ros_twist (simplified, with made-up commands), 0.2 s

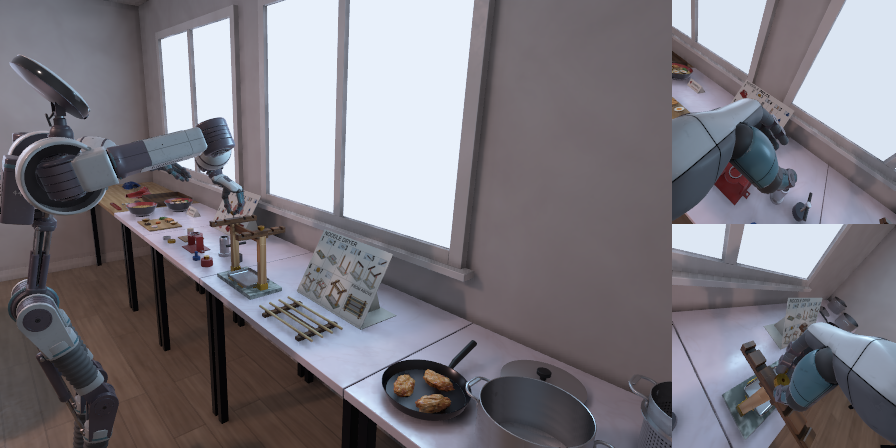R 697 56 1122, 0 0 -100, 50 -87 0, 18, tips 22 37 153, 33 76 154, 9 74 155. L 616 431 1230, 58 -58 -58, -70 -71 0, 47, tips 21 -24 153, 30 -91 155, 6 -91 154. Base. Camera -161 -1717 1577, 62 74 -26, 77 -63 3

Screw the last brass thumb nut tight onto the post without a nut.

right_twist: {linear: {x: -0.002, y: -0.002, z: -0.018}, angular: {x: 0.00, y: 0.00, z: 0.00}}
right_gripper: {position: 0.002}
right_thumb: {thumb_x: 0.000, thumb_y: 0.000, thumb_z: 0.000}
right_index: {index_x: 0.000, index_y: 0.000, index_z: 0.000}
right_middle: {middle_x: 0.000, middle_y: 0.000, middle_z: 0.000}
left_twist: {linear: {x: 0.000, y: 0.000, z: 0.000}, angular: {x: 0.00, y: 0.00, z: 0.00}}
left_gripper: {position: 0.046}
left_thumb: {thumb_x: 0.000, thumb_y: 0.000, thumb_z: 0.000}
left_index: {index_x: 0.000, index_y: 0.000, index_z: 0.000}
left_middle: {middle_x: 0.000, middle_y: 0.000, middle_z: 0.000}
cmd_vel: {linear: {x: 0.000, y: 0.000}, angular: {z: 0.00}}
